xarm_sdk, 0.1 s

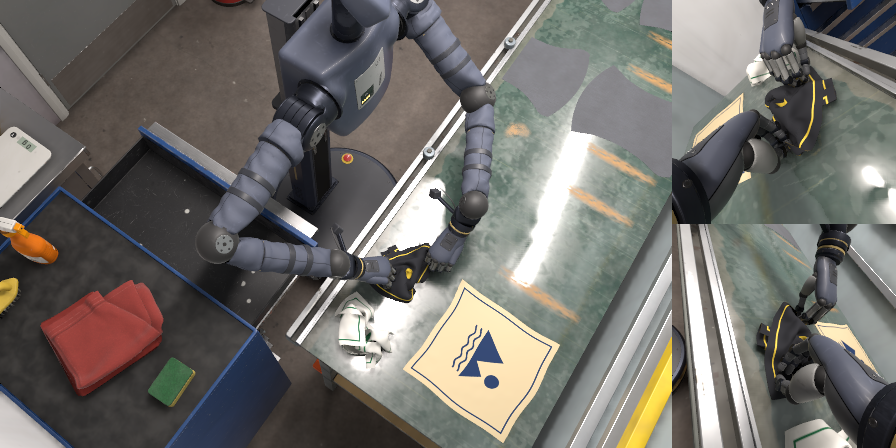R 361 -311 13, 4 3 -100, 71 70 5, 7, tips 16 41 121, 21 61 124, 4 64 124, -13 62 122, -28 64 110. L 471 -181 15, 0 -2 -100, 3 100 -2, 0, tips 14 -54 118, 23 -60 125, 3 -58 125, -12 -53 121, -27 -55 109. Base. Camera 573 -770 1581, -23 31 -92, 82 57 -2
right.set_servo_cartesian([360.9, -311.2, 13.3, 177.0, 0.3, 134.5])
right.set_gripper_position(64)
right.move_thumb(16.4, 40.6, 121.2)
right.move_index(21.0, 61.3, 124.1)
right.move_middle(4.4, 64.4, 124.1)
right.move_ring(-12.8, 62.2, 121.7)
right.move_little(-28.0, 64.2, 109.7)
left.set_servo_cartesian([470.7, -181.2, 14.5, -179.0, -0.2, 178.1])
left.set_gripper_position(0)
left.move_thumb(13.5, -54.0, 118.0)
left.move_index(23.1, -59.5, 125.2)
left.move_middle(3.5, -57.6, 125.3)
left.move_ring(-12.3, -52.9, 121.4)
left.move_little(-27.0, -54.9, 109.3)
base.move(0.0, 0.0, 0.0)

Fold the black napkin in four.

right.set_servo_cartesian([360.9, -312.4, 10.2, 177.2, 0.1, 134.5])
right.set_gripper_position(0)
right.move_thumb(16.4, 49.6, 118.2)
right.move_index(21.0, 55.8, 122.0)
right.move_middle(4.4, 60.8, 122.8)
right.move_ring(-12.8, 60.5, 121.7)
right.move_little(-28.0, 62.5, 108.7)
left.set_servo_cartesian([470.9, -180.2, 9.1, -179.5, -0.2, 178.0])
left.move_thumb(20.6, -77.4, 102.2)
left.move_index(19.9, -36.1, 115.0)
left.move_middle(4.7, -45.8, 119.4)
left.move_ring(-12.3, -53.3, 121.4)
left.move_little(-27.1, -55.3, 109.3)
base.move(0.1, 0.0, 0.0)
